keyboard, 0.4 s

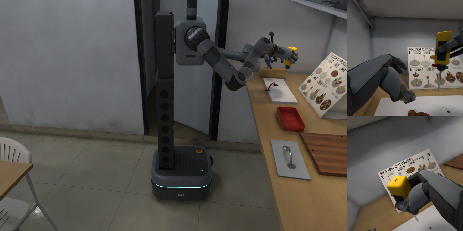R 728 453 1574, 63 54 56, 68 -2 -74, 36, tips 22 18 124, 26 71 125, 6 70 124, -15 69 121. L 704 538 1715, 42 62 -66, -88 46 -13, 69, tips 17 -4 123, 27 -89 125, 6 -89 125, -13 -40 66. Base. Camera 702, 0 48 88, 100 1 0

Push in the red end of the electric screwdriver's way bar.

R> x15 L> a17 r41 s34 k19 q11 j12 x1
